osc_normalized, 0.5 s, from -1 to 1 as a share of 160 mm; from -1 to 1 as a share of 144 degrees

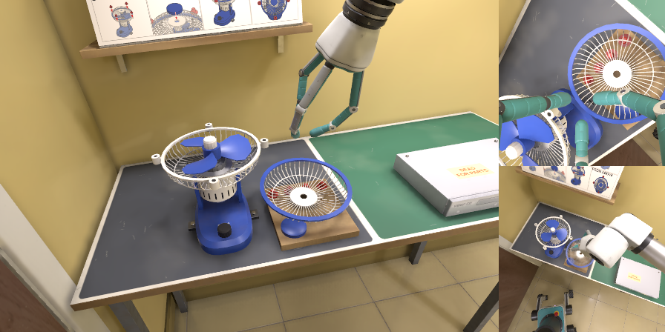R 514 -285 205, 40 10 -91, -89 29 -36, 30, tips 0 -21 199, 19 11 200, -19 11 200. Base. Camera 182 63 454, 69 -45 -57, -59 -80 -8

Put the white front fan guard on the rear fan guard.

[-0.396, -0.032, -0.294, 0.070, -0.093, 0.060, 0.81, 0.000, -0.006, -0.001, 0.002, 0.005, -0.003, -0.004, 0.003, -0.002, 0.000, 0.000, 0.000]
